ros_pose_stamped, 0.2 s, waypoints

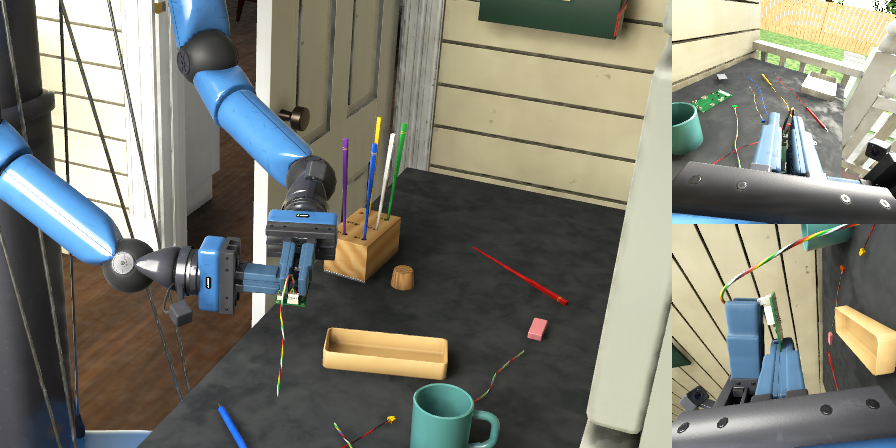R 502 -136 154, 94 33 0, -1 1 -100, 0. L 529 -177 182, 36 -91 -23, -93 -36 -2, 13. Base. Camera 1034 -1180 799, -37 82 -43, 90 43 5
right_pose: {position: {x: 0.5019, y: -0.1365, z: 0.1545}, orientation: {x: -0.577, y: 0.411, z: -0.405, w: 0.578}}
right_gripper: {position: 0.0004}
left_pose: {position: {x: 0.5288, y: -0.1774, z: 0.1819}, orientation: {x: 0.643, y: -0.449, z: 0.518, w: 0.343}}
left_gripper: {position: 0.0125}
base: {forward: 0.0000, left: 0.0000, turn_left: 0.000}

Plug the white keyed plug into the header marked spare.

right_pose: {position: {x: 0.5030, y: -0.1363, z: 0.1551}, orientation: {x: -0.577, y: 0.408, z: -0.408, w: 0.577}}
right_gripper: {position: 0.0002}
left_pose: {position: {x: 0.5294, y: -0.1786, z: 0.1796}, orientation: {x: 0.630, y: -0.468, z: 0.509, w: 0.353}}
left_gripper: {position: 0.0030}
base: {forward: 0.0002, left: -0.0001, turn_left: 0.000}
